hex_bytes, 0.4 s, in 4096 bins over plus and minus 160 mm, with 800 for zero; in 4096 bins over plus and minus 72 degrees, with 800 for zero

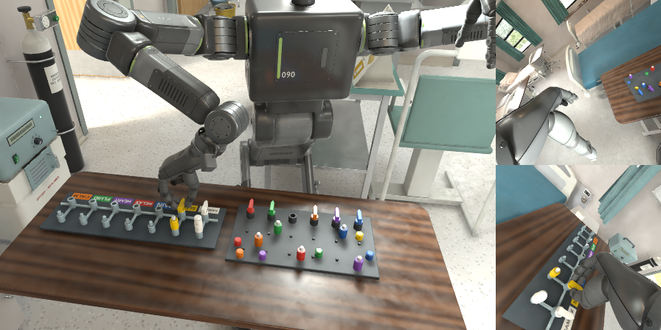R -144 551 647, 0 100 0, -99 0 11, 11, tips 14 32 124, 24 59 125, 6 58 124, -10 43 56, -22 41 51. L 441 250 742, 0 100 0, -9 0 100, 96, tips 15 12 123, 21 -106 124, 4 -106 125, -13 -107 122, -28 -104 102. Base. Camera 1476, 0 57 82, 100 0 0

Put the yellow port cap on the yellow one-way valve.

8244BC6FC8017FF54FABE80C7BF8008008577FE80186480B8027F483580C7F08368048077FD800800800000800800800800800800800800800800800800800800800800800800
